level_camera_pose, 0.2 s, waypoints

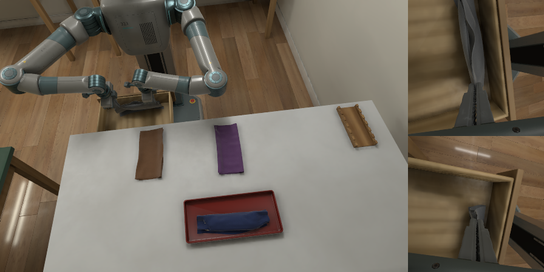R -540 1095 855, -3 97 26, -10 -26 96, 2. L -342 1096 877, -3 97 25, -9 -25 96, 3. Base. Camera 1934, -5 86 51, 100 6 0
R365774464497597526490474596002 L415774469497597525491475596003 B500500500

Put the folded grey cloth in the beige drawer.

R365776460497597523490476597004 L415777466497597523491477597000
